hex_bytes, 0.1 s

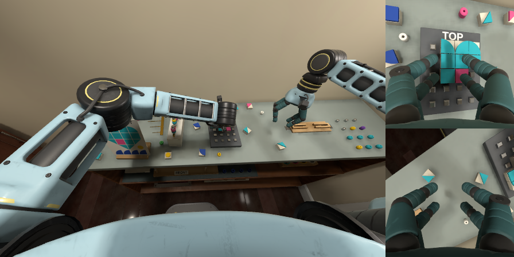R 368 433 333, -12 97 -22, -88 0 48, 36, tips 19 -26 131, 19 26 131, -19 26 131, -19 -26 131. L 132 499 369, 16 85 51, 98 -21 4, 36, tips 19 26 131, 19 -26 131, -19 -26 131, -19 26 131. Base. Head -3 56. Camera 572, 0 83 55, 100 0 0

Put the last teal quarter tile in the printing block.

800800800800800800ADB80080080080080080080080080080080080081B80E7CD800800800ADE800800800800800800800800800800800800800800800800800
